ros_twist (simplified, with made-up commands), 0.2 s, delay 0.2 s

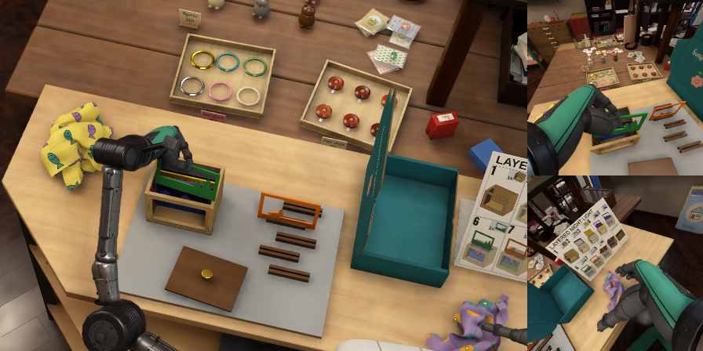R 418 -142 299, 42 63 -65, 61 -73 -31, 96, tips 15 -12 123, 21 106 124, 4 106 125, -13 107 122, -28 104 102. L 475 553 243, 17 -50 -85, -95 -32 0, 0, tips 15 -39 124, 16 -53 125, 7 -44 67, -10 -41 59, -22 -40 54. Base. Camera -384 110 1694, 52 17 -84, 43 -90 9

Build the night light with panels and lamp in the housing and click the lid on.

right_twist: {linear: {x: 0.000, y: 0.000, z: 0.000}, angular: {x: 0.00, y: 0.00, z: 0.00}}
right_gripper: {position: 0.096}
right_thumb: {thumb_x: 0.000, thumb_y: 0.000, thumb_z: 0.000}
right_index: {index_x: 0.000, index_y: 0.000, index_z: 0.000}
right_middle: {middle_x: 0.000, middle_y: 0.000, middle_z: 0.000}
right_ring: {ring_x: 0.000, ring_y: 0.000, ring_z: 0.000}
right_little: {little_x: 0.000, little_y: 0.000, little_z: 0.000}
left_twist: {linear: {x: 0.000, y: 0.007, z: -0.002}, angular: {x: 0.00, y: 0.00, z: 0.00}}
left_gripper: {position: 0.000}
left_thumb: {thumb_x: 0.000, thumb_y: 0.000, thumb_z: 0.000}
left_index: {index_x: 0.000, index_y: 0.000, index_z: 0.000}
left_middle: {middle_x: 0.000, middle_y: 0.000, middle_z: 0.000}
left_ring: {ring_x: 0.000, ring_y: 0.000, ring_z: 0.000}
left_little: {little_x: 0.000, little_y: 0.000, little_z: 0.000}
cmd_vel: {linear: {x: 0.000, y: 0.000}, angular: {z: 0.00}}
